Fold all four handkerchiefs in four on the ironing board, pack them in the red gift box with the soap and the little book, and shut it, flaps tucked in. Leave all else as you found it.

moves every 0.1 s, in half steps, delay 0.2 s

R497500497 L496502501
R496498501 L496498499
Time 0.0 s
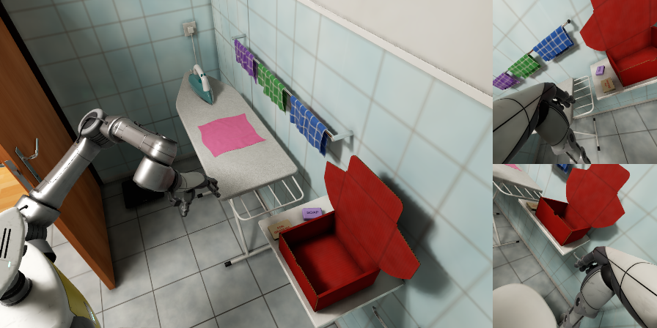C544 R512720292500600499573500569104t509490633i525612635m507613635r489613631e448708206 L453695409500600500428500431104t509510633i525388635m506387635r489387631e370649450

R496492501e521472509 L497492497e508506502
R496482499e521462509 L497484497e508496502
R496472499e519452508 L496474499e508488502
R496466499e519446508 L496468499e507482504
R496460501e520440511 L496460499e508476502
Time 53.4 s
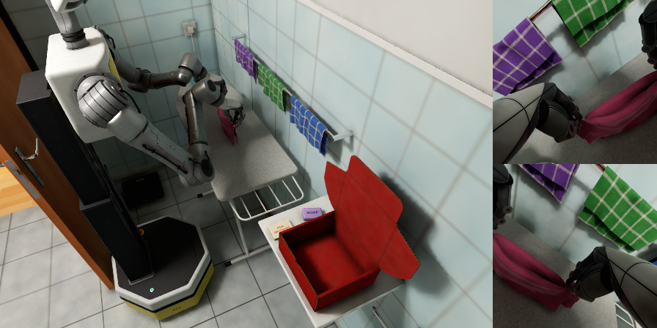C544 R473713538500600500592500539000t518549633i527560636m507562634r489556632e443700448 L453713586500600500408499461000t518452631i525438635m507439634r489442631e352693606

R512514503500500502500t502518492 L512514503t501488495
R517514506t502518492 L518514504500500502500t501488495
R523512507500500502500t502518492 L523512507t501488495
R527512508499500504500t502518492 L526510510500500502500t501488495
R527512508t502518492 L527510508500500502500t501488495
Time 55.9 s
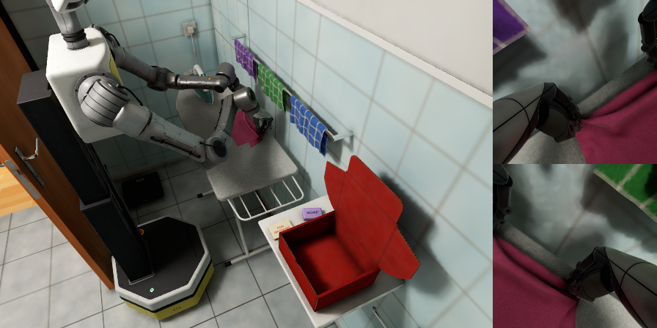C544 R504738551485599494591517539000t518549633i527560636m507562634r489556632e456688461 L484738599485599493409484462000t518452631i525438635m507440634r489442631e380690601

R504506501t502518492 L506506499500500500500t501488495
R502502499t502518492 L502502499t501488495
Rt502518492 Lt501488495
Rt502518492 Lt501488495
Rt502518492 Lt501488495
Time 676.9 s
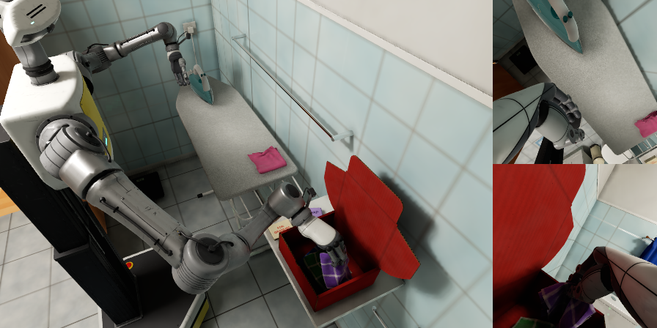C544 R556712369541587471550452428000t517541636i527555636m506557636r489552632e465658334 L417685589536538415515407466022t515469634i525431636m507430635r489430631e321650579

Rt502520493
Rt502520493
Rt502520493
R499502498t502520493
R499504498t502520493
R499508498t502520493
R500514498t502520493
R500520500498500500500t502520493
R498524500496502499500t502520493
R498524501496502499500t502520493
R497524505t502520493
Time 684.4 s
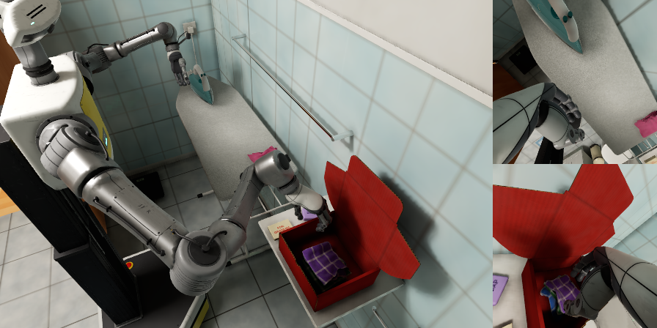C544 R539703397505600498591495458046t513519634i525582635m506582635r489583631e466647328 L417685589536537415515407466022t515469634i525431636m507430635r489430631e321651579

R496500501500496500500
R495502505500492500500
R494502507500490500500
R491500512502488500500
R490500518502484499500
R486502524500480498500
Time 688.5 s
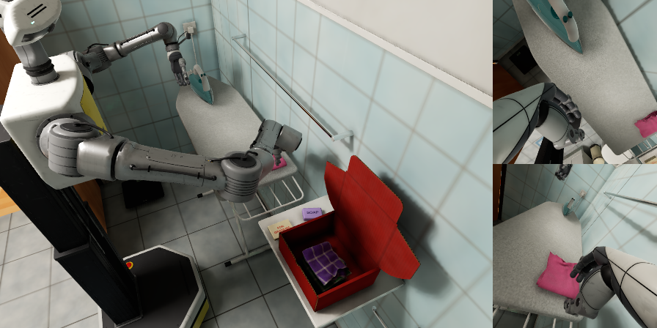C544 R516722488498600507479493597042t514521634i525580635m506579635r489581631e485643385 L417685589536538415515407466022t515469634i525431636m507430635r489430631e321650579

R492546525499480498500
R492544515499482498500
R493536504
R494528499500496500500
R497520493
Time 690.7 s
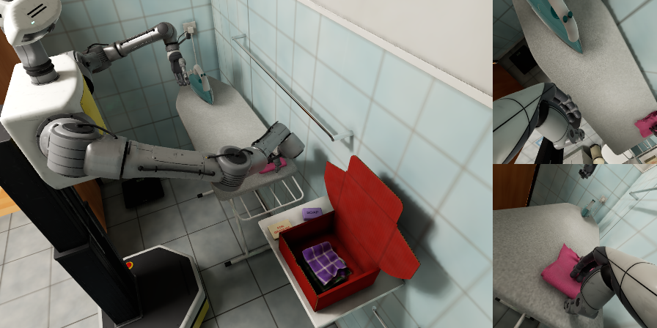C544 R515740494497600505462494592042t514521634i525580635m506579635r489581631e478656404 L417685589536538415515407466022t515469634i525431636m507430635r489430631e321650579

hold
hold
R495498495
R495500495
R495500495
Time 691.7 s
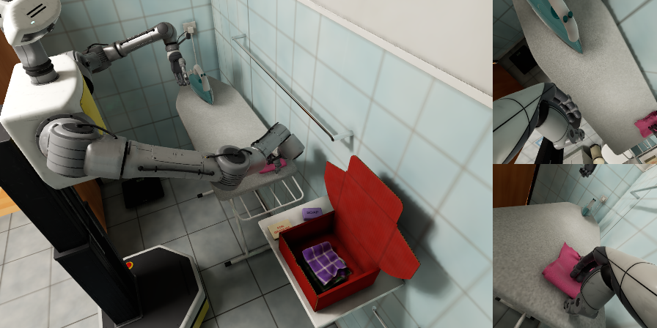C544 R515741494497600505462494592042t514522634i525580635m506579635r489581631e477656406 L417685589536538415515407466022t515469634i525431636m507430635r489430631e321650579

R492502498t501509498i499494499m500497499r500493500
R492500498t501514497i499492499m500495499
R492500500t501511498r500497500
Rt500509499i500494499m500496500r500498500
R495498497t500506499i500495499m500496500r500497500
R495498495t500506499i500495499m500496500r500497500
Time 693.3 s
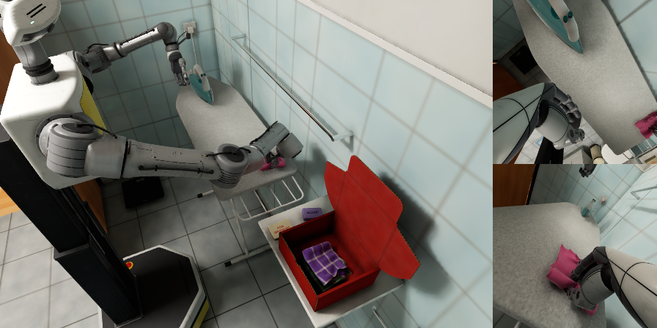C544 R514742497497600506462494592006t517542632i524563634m506565634r489563632e476657408 L417685589536537415515407466022t515469634i525431636m507430635r489430631e321650579

R493500496t500505498m500497500r500498500
R493500496t500506498i500496499m500497500
R493498496t500506498
R493498496t500506498r500499500
R493500496t500506498
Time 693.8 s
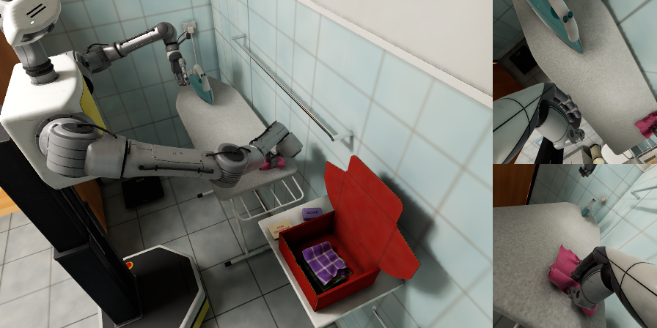C544 R514742498497600506462494592002t518544632i524560634m506562634r489560632e476657408 L417685589536537415515407466022t515469634i525431636m507430635r489430631e321650579

R492500498t500506498r500499500
Rt500507498i499496499m500498500
R492498498t500507498
R492500498t500507498r500499500
R492500500t500507498m500498500
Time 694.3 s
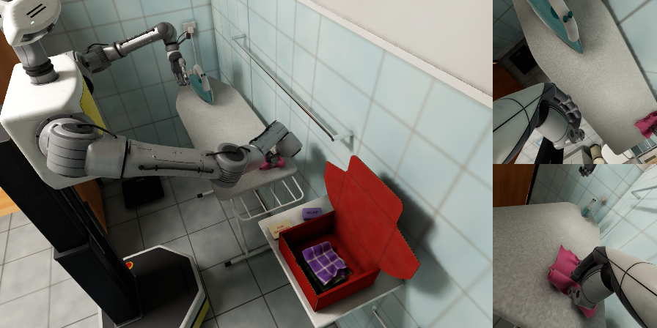C544 R514742498497600505462494592001t518543632i524560634m506561634r489559632e476657409 L417685589536538415515407466022t515469634i525431636m507430635r489430631e321650579

Rt500508498i500496499
Rt500508498
Rt500509497i500495498m500498499r500499500
Rt500509497
Rt500509497r500499500
R493498496t500509497
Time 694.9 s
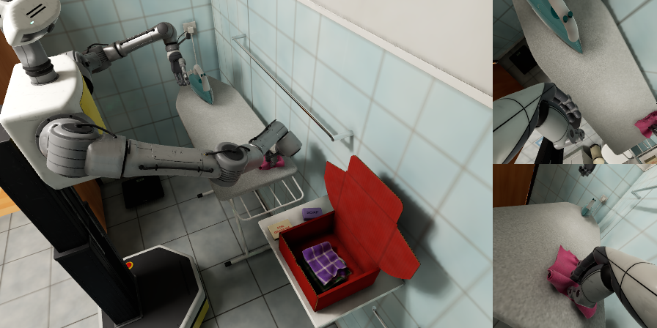C544 R513742499497600505462494592001t518543633i525560634m507561634r489557632e476657410 L417685589536538415515407466022t515469634i525431636m507430635r489430631e321650579

Rt500509497
R493500494t500509497
Rt500509497
Rt500509497
Rt500509497
Rt500509497
Rt500509497
Rt500509497
Rt500509497
R493498494t500509497
R493494494t500509497
R493484494504502501500t500509497
R494472492506502501500t500508497
R496460491508502502500t500508497
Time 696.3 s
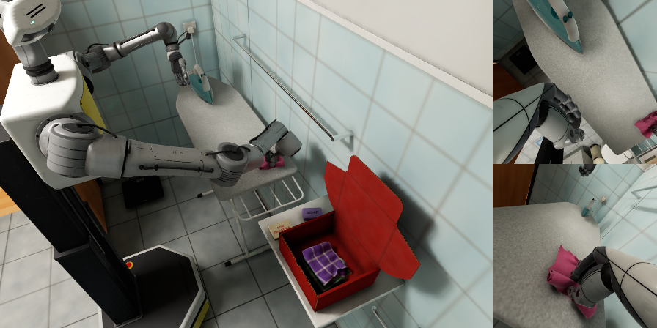C544 R513741499497600505462494592000t518544633i525560634m507561634r489557632e476657408 L417685589536537415515407466022t515469634i525431636m507430635r489430631e321650579

R496450489510502502500t500508497
R494444488512506503500t500508497
R496440491514510503500t500508497
R496438489513512505500t500508497e512480482
R495438486511514505500t500508497
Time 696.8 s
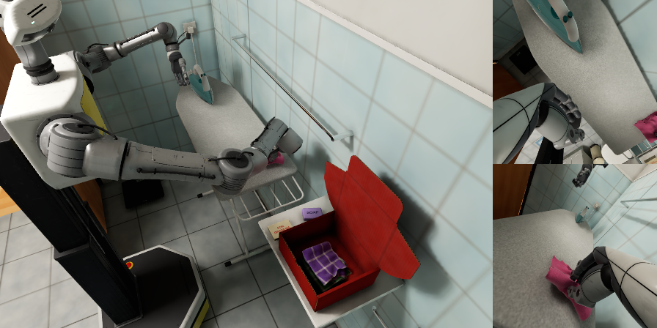C544 R513728498495599515467484593000t518544632i525560634m507561634r489557632e481653395 L417685589536537415515407466022t515469634i525431636m507430635r489430631e321650579

R495440486512514503500t500508497
R493448486512514503500t500508497
R494456482510518502500t500508497
R494460480504522501500t500508497
R495460478502526500500t500508497
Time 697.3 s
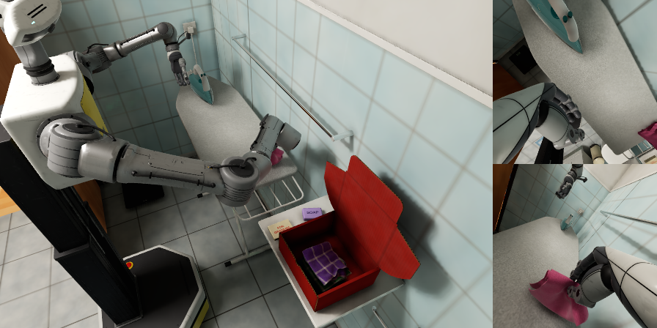C544 R512715496495597524479475595000t518544632i525560634m507561634r489557632e484647381 L417685589536537415515407466022t515469634i525431636m507430635r489430631e321650579

R494462474502528500500t500508497e511454480
R495466468502528500500t500508497e507462479
R494468464502526500500t500508497e500488475
R495470462504526501500t500508497e491520469
R495472458502528500500t500508497
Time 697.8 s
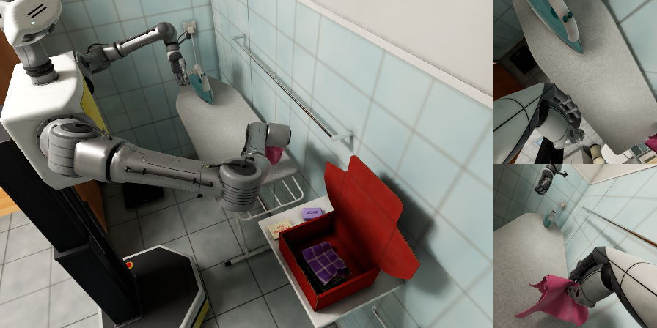C544 R512704489502596526504474596000t518544632i525560634m507561634r489557632e486636368 L417685589536537415515407466022t515469634i525431636m507430635r489430631e321650579

R498474454502528500500t500508497
R501476453502528500500t500508497
R502480447502528500500t500508497
R503482445502528499500t500508497
R505484442502528499500t500508497
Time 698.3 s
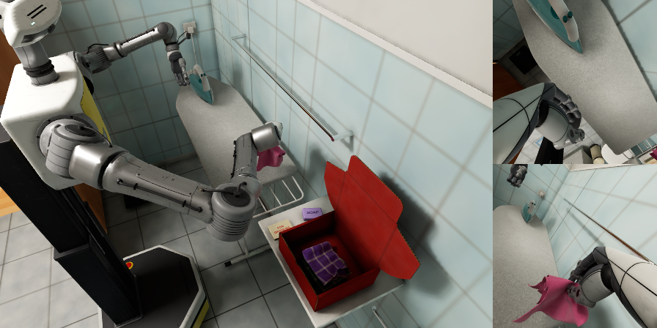C544 R512697479508596527526472593000t518544632i525560634m507561634r489557632e479646353 L417685589536537415515407466022t515469634i525431636m507430635r489430631e321651579

R505490442502526500500t500508497
R504494446500522500500t500508497
R503498453500518500500t500508497
R502500464500514500500t500508497
R502500476500510500500t500508497
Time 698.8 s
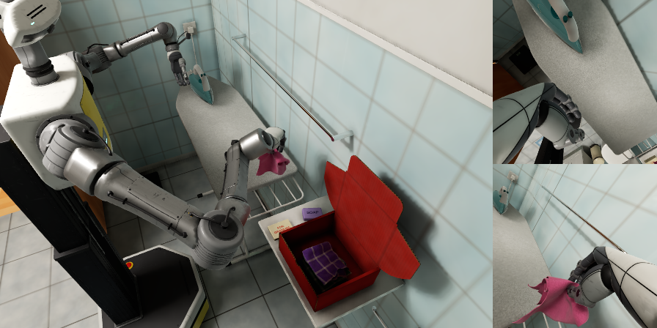C544 R514693465514596526546471584000t518544632i525560634m507561634r489557632e472652341 L417685589536537415515407466022t515469634i525431636m507430635r489430631e321651579

R499500485t500508497
R498500491500502500500t500508497
R499500496t500508497
Rt500508497
Rt500508497
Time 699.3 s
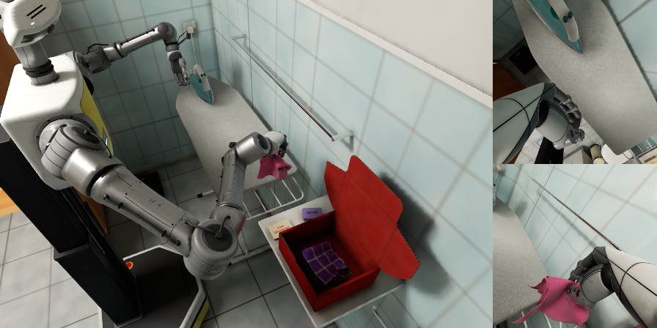C544 R515693461516596525551471581000t518544632i525560634m507561634r489557632e471653339 L417685589536537415515407466022t515469634i525431636m507430635r489430631e321651579

Rt500508497
Rt500508497
Rt500508497
Rt500508497
Rt500508497
Rt500508497
Rt500508497
Rt500508497
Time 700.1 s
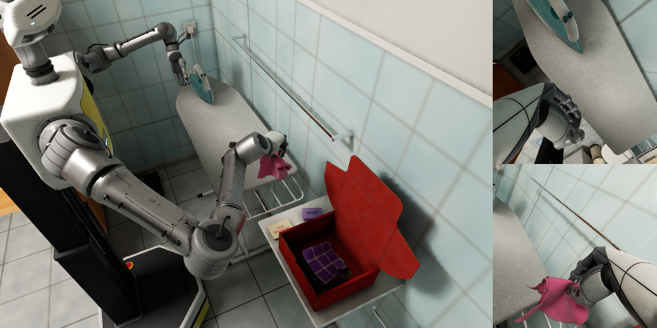C544 R515693461516596525551471581000t518544632i525560634m507561634r489557632e471653339 L417685589536538415515407466022t515469634i525431636m507430635r489430631e321651579

Rt500508497
Rt500508497
R499500494t500508497
R500500492500504500500t500508497
R499498485500508500500t500508497
R500498482500510500500t500508497
R502496476500514500500t500508497
R505496470500518500500t500508497
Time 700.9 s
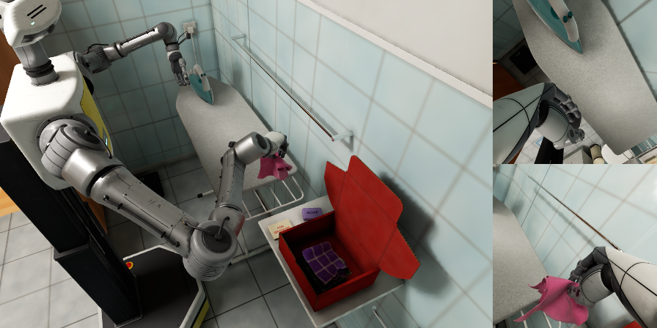C544 R515692459517596524554471579000t518544632i525560634m507561634r489557632e470654338 L417685589536537415515407466022t515469634i525431636m507430635r489430631e321651579

R506492466500522498500t500508497
R507492461500526498500t500508497
R508492455500528500500t500508497
R509492451500530500500t500508497e500508508
R512490449500532500500t500508497
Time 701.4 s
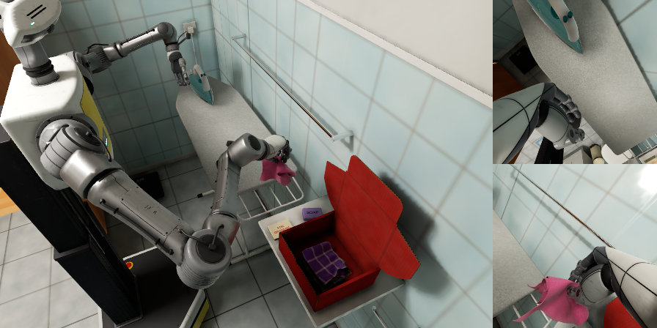C544 R517690450521596520570471566000t518544632i525560634m507561634r489557632e466657334 L417685589536537415515407466022t515469634i525431636m507430635r489430631e321651579

R514492450500532500500t500508497
R514494450500532500500t500508497
R516494450498532500500t500508497
R516496448498532500500t500508497
R516496448500530500500t500508497
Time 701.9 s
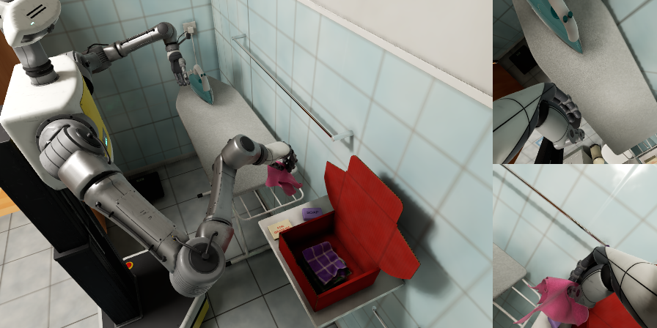C544 R521688438526596513585471543000t518545632i525560634m507561634r489557632e463658331 L417685589536537415515407466022t515469634i525431636m507430635r489430631e321651579

R516500448500530500500t500508497
R519500447498532500500t500508497e510508521
R521500447498532500500t500508497e511506521
R521500445500532498500t500508497e510510521
R523502444500532498500t500508497e508512518
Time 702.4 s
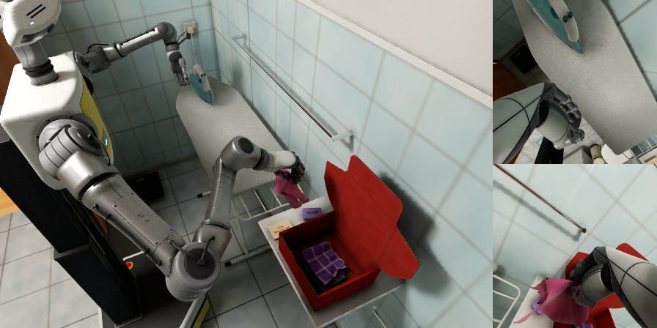C544 R527687424529596506594471517000t518545632i525560634m507561634r489557632e461659329 L417685589536538415515407466022t515469634i525431636m507430635r489430631e321650579

R526502440500532498500t500508497e508512520
R527502438500532498500t500508497e510510521
R526504440500532498500t500508497e510510521
R529502439500532498500t500508497e511510523
R529502439500532498500t500508497e513508524
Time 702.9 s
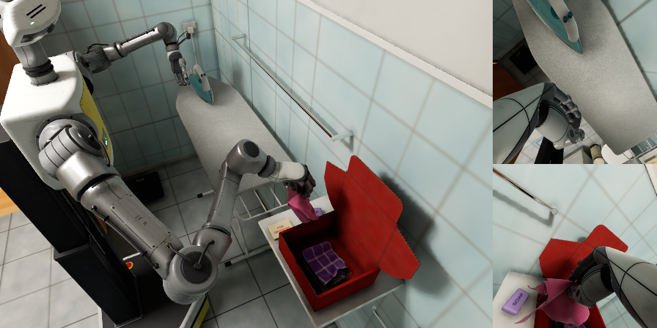C544 R534687410531595498595469489000t518545632i525560634m507560634r489557632e460660328 L417685589536537415515407466022t515469634i525431636m507430635r489430631e321651579

R529504439501532496500t500508497
R530502441501532496500t500508497
R528502443500532498500t500508497
R527502445502530499500t500508498
R527504447502530499500t500508498e521504532
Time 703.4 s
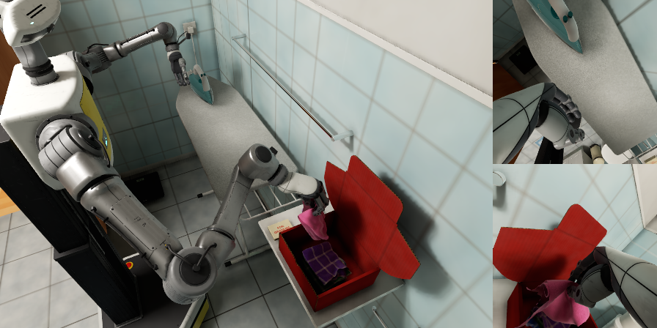C544 R543687393531595490586468460000t518545632i525560634m507560634r489557632e459661329 L417685589536538415515407466022t515469634i525431636m507430635r489430631e321651579

R526504449500532498500t500507497
R526506451499532496500t500508497i499494499m500497500r500499500
R525510453497532495500t500508497m500497499
R525518454497530495500t500508497
R525524456497530495500t500509497i498493498m500497499r500499500
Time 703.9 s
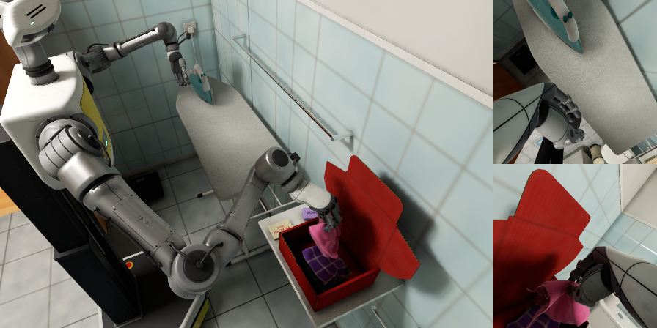C544 R549688381529594483572466439000t518544633i525560635m507560635r489557632e461662332 L417685589536538415515407466022t515469634i525431636m507430635r489430631e321651579

R522530460497532495500t500509497
R518534465497530495500t500509497e526512555
R512538476497526495500t501510497m499497499r500499500
R508542481497520495500t501510496
R505546489497514497500t501510496i499493497
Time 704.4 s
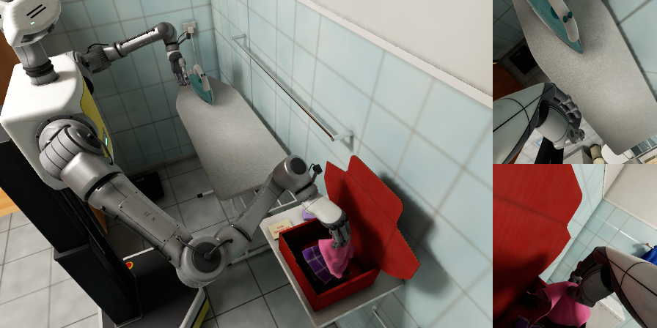C544 R555697372527592472550462422000t518544633i524560635m506559635r489555632e464666340 L417685589536538415515407466022t515469634i525431636m507430635r489430631e321650579

R502546490497510497500t501510496m500497499
R500540492499508496500t501511496
R499534494499506498500t501510497
R499524496500504498500t501510497
R499516498500502498500t501510497
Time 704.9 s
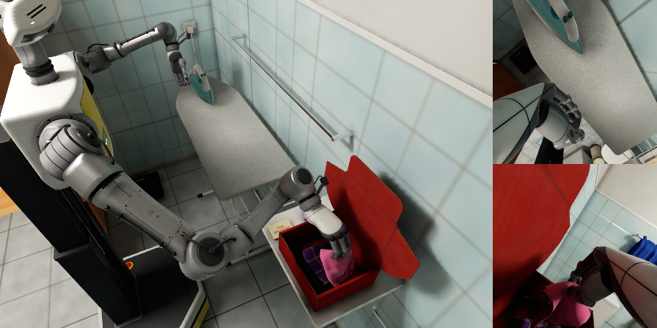C544 R556707370526591468543459419000t518544633i525560635m506558635r489555632e464671346 L417685589536538415515407466022t515469634i525431636m507430635r489430631e321651579

Rt501510496
Rt501510496i499492497r500499500
Rt501510496
Rt501510496
Rt501510496
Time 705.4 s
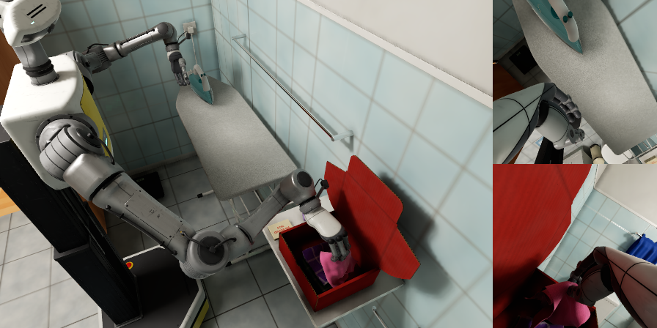C544 R556708370527591468542459419000t518544633i525559635m506559635r489554632e463672347 L417685589536538415515407466022t515469634i525431636m507430635r489430631e321650579

Rt501510496
Rt501510496
Rt501511496
R497502497500502500500t501511497
R497504497498502500500t501511497
R497504497495504497500t501510496
R497504497491508494500t501511496m500496498
R497506497488510491500t501511496
R494506499486510489500t501511496
R493508496486510489500t501511496
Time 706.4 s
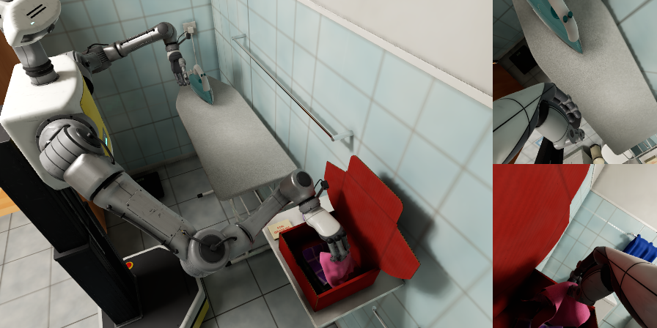C544 R556709370528588462537454419000t518545633i525560635m506559635r489554632e464673350 L417685589536538415515407466022t515469634i525431636m507430635r489430631e321651579

R495508497486512489500t501511496e516502547
R495508497486512491500t501511496
R495506497486510491500t501511496
R495506497486510491500t501511496
R495506497488508491500t501511496
